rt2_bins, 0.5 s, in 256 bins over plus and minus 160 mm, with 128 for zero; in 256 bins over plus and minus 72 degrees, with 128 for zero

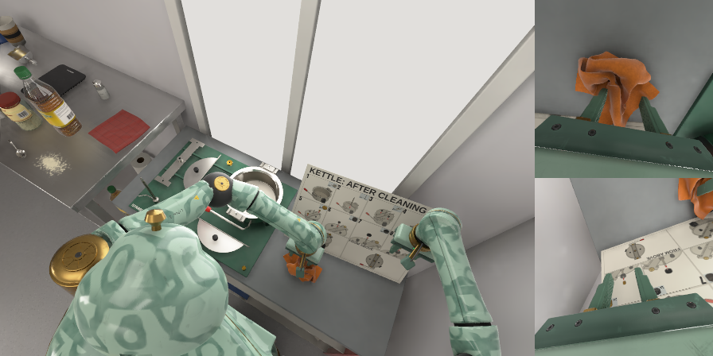R 531 -358 176, 2 -1 -100, -1 100 -1, 38. L 421 -105 20, 0 0 -100, 0 100 0, 56. Base. Camera 120 -118 966, 47 24 -85, 50 -87 2

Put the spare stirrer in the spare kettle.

0 128 128 128 128 128 128 167 128 143 169 128 128 128 166 128 128 128
